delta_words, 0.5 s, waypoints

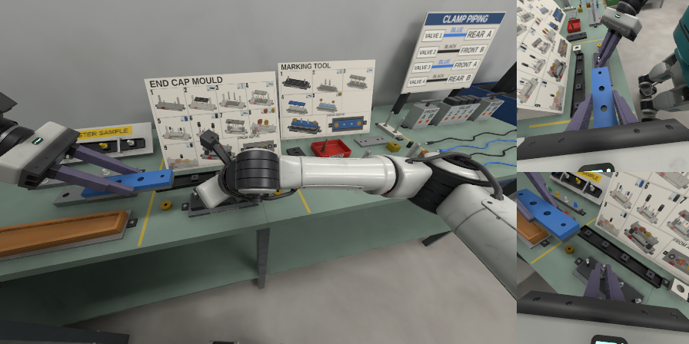R -130 360 312, -50 71 50, 72 1 70, 11. L -300 296 274, 69 71 15, 21 0 -98, 46. Base. Head 2 44. Camera 429, 0 70 72, 100 0 0

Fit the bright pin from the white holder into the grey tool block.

R down 5 away 1 tipaway 0 close 11 L up 2 near 1 tipaway 0 close 10 B500500500 E498500
